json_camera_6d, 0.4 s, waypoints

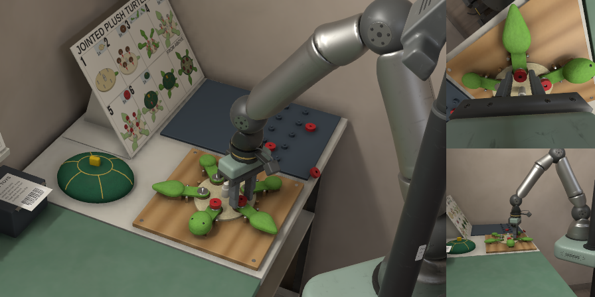R 39 108 1621, -6 79 61, -75 36 -55, 33. Base. Camera 1104, 6 -79 -61
{"arm": {"position": [0.039, 0.108, 1.621], "rotation": [0.653, 0.490, -0.577, -0.755, 0.361, -0.547], "gripper": 0.033}, "base": [0.000, 0.000, 0.000]}

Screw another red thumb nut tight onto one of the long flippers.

{"arm": {"position": [0.039, 0.108, 1.621], "rotation": [0.653, 0.490, -0.577, -0.755, 0.361, -0.547], "gripper": 0.000}, "base": [0.000, 0.000, 0.000]}
